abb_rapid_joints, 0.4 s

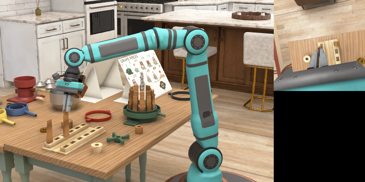R joints -36 4 97 15 68 127, 580 445 200, 2 32 -95, 100 -9 0, 6. Camera -358 1987 798, 35 -89 -28, -93 -37 0
MoveAbsJ [-36.1,3.8,96.6,15.1,67.8,126.8], vmax, fine, tool0;
g_MoveTo 5.9;

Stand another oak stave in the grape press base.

MoveAbsJ [-30.1,0.0,95.0,19.0,83.9,92.9], vmax, fine, tool0;
g_MoveTo 0.0;
